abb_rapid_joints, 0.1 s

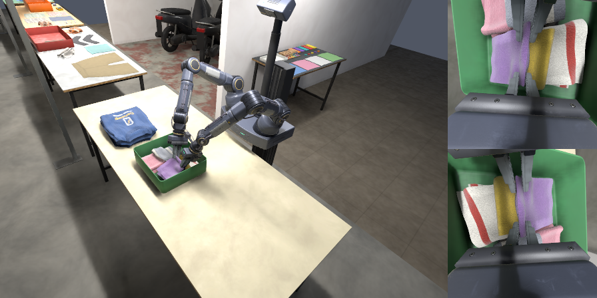R joints 1 61 14 85 -47 16 -51, 615 -27 78, 39 36 -85, 91 -1 41, 14. L joints -2 59 9 86 -46 17 -51, 616 59 78, 39 -26 -88, -91 1 -41, 14. Torso joints 576. Base. Camera 1111 931 1045, -51 -57 -64, -78 62 8
T_ROB_R: MoveAbsJ [1.0,61.1,14.5,85.1,-46.8,16.0,-51.2], vmax, fine, tool0;
T_ROB_R: g_MoveTo 14.2;
T_ROB_L: MoveAbsJ [-1.6,58.9,8.8,85.8,-45.8,17.4,-51.5], vmax, fine, tool0;
T_ROB_L: g_MoveTo 14.4;
Set_torso [576.0];
Set_base [0.0,0.0,0.0];

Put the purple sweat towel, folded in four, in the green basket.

T_ROB_R: MoveAbsJ [1.7,61.4,15.6,83.9,-46.6,17.3,-52.3], vmax, fine, tool0;
T_ROB_R: g_MoveTo 30.2;
T_ROB_L: MoveAbsJ [-1.0,59.2,9.8,84.6,-45.5,18.7,-52.4], vmax, fine, tool0;
T_ROB_L: g_MoveTo 30.4;
Set_base [0.0,0.1,0.0];
